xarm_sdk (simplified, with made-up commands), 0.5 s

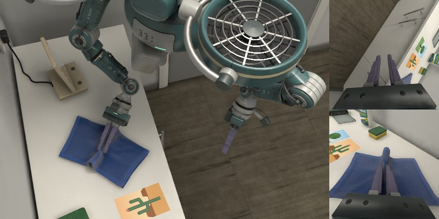R 319 -89 41, 85 2 -53, 3 -100 0, 9. L 128 275 68, 54 0 -84, 84 0 54, 20. Camera 805 382 1439, -45 -22 -87, -48 88 2
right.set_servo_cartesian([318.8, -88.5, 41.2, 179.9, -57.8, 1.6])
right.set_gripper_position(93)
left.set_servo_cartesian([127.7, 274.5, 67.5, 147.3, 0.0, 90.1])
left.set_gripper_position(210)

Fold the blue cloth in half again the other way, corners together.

right.set_servo_cartesian([315.5, -83.7, 146.8, 179.7, -65.9, 1.4])
right.set_gripper_position(44)
left.set_servo_cartesian([128.2, 274.6, 67.6, 147.2, 0.0, 90.1])
